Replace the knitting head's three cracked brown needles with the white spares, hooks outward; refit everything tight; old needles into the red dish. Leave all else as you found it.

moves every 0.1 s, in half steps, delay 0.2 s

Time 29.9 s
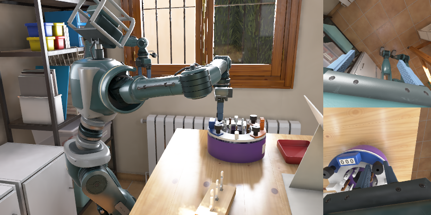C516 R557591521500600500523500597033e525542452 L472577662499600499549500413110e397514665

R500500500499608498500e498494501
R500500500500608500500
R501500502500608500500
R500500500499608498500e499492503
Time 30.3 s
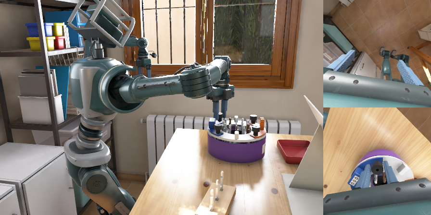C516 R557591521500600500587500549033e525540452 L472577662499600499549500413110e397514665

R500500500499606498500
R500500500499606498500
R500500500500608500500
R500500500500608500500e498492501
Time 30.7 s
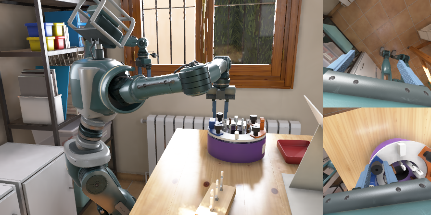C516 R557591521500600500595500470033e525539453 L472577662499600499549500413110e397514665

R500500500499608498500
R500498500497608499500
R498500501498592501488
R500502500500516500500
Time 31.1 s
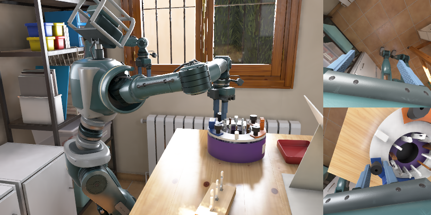C516 R557591521500600500543500410033e525538453 L472577662499600500549500413110e397514665

R500500500500436500500e500498500
R499500498500400500500
R499500498501390502500
R499500498501390502492
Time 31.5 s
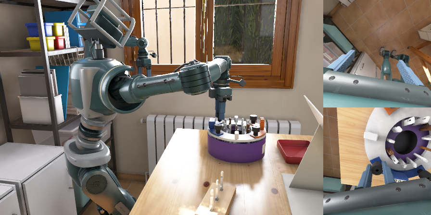C516 R557591521500600500520500402026e525538453 L472577663499600499549500413110e397514665

R499500498501392502500e499502498
R501500497501392502500
R499500498501392502500
R499500498501394502500
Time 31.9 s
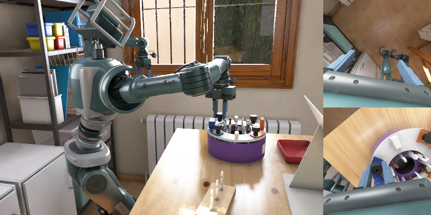C516 R557591521500600500585499448026e525539453 L472577663499600499549500413110e397514665

R499500498500392504500e501498502
R499500498500392504500
R501500497500392504500
R501500497499392503500
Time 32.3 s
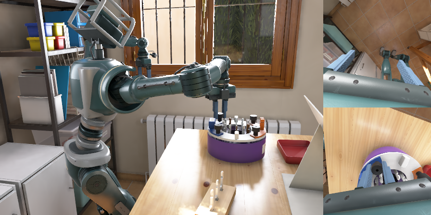C516 R557591521501600500596499526026e525540453 L472577662499600499549500413110e397514665

R501500497499394503500e500500500
R501500497499394503500
R501500497499392503500
R499500498499392503500
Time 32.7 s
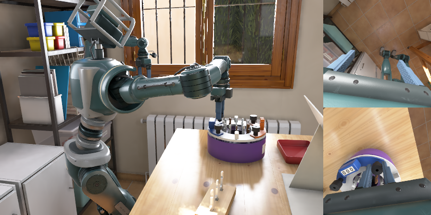C516 R557591521501600500546499589026e525541452 L472577663499600499549500413110e397514665

R499500498500392500500e500498500
R499500498500392500500
R501500497501400502500
R501498497499438503500
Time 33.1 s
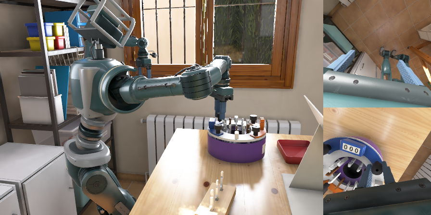C516 R557591521500600500457500590026e526542452 L472577663499600499549500413110e397514665

R499494498498478501500
hold
hold
hold
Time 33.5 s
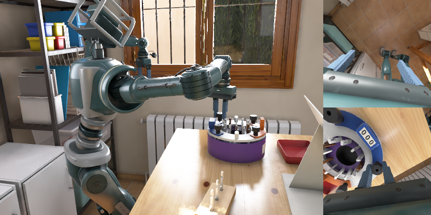C516 R557591521499600500420499560026e526542453 L472577663499600499549500413110e397514665

R497482499500508500500
R495468503499520498500
R484478515499550498500
R472500530499580498500e506484513
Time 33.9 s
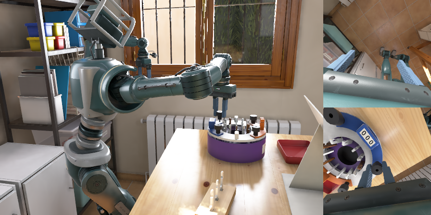C516 R557588521500600500422500563026e526542453 L472577662499600499549500413110e397514665

R466520536500592500500e507486515
R463530535502594499500e508490516
R465542534500596500500
R468550532500596500500
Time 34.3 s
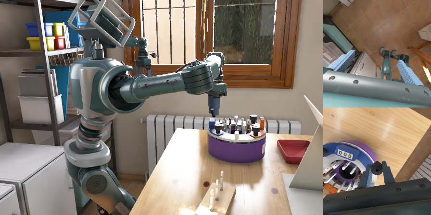C516 R551589527500600500471500596026e527539455 L472577663499600499549500413110e397514665

R470560528501596497500
R474566523501594497500
R480570517500580500500e513508518
R489568512500562500500
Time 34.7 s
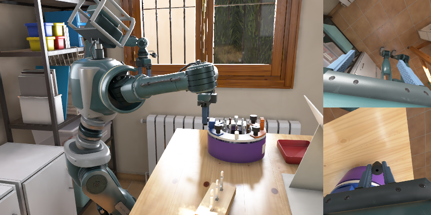C516 R544601534501600500542500591026e530539459 L472577662499600500549500413110e397514665

R494552506502534499500
R498532501502512499500
R499516498
hold
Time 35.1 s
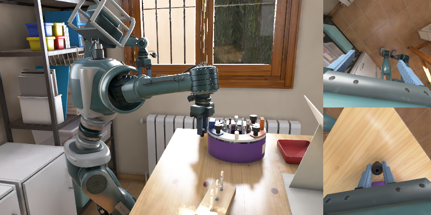C516 R541613536500600500572500570026e533542463 L472577663499600499549500413110e397514665

R500500500
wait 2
R500504500
R500508500
R500512500
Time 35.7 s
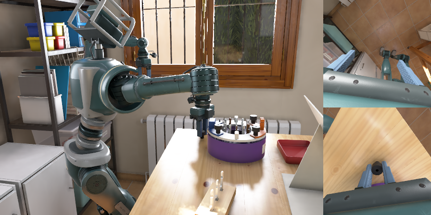C516 R541616536500600500573500569026e533543463 L472577662499600499549500413110e397514665

R500500500
hold
hold
hold
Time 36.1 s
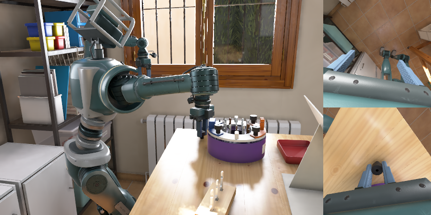C516 R541616536500600500573500569026e533543463 L472577662499600500549500413110e397514665

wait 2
R502500499500500500513
hold
R500500500
hold
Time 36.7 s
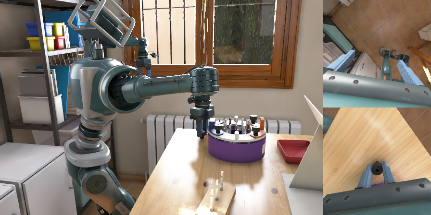C516 R541616536500600500573500569026e533543463 L472577662499600499549500413110e397514665

R500492500
R500474500
R500452500500512500500
R501436494500546500500
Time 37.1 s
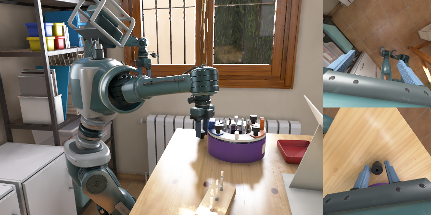C516 R541616536500600500573500569039e533543463 L472577662499600499549500413110e397514665

R502430489499576498500
R504434483499592498500e484476486
R503444479500598500504e481478481
R505452473500600500500
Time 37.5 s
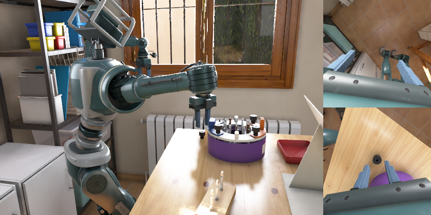C516 R542602535500600500590499543039e531540460 L472577662499600499549500413110e397514665

R506458468498600501500
R507462462498600501500
R506468461499600498500e477500472
R506472461499600498500e477502472
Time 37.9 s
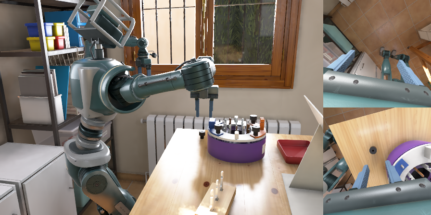C516 R543591529500600500595500469043e526537455 L472577662499600499549500413110e397514665

R508476460497600499500e480506475
R508480457498602501500e478512473
R508484457500602500500
R508486457499600498500
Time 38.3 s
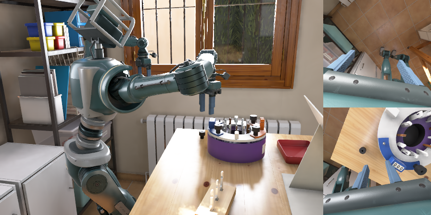C516 R544585521500600500555500417043e521538449 L472577662500600499549500413110e397514665

R508488457497600499500
R507490455497602499500
R507494455497600499500
R507496455499600498500
